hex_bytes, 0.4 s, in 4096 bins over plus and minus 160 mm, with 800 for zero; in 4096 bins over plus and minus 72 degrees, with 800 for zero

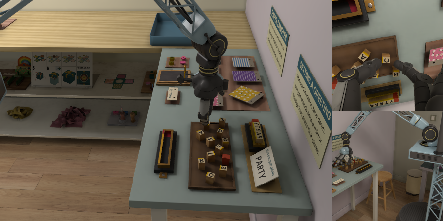R 123 669 953, 2 100 9, 30 -9 95, 28, tips 0 -27 176, 30 125 157, 0 24 178, -30 125 157. Base. Camera 731, -2 56 83, 100 3 0

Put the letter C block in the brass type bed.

7F87E0905800800800D1A8008118018008008008007F47FC800800800800800800
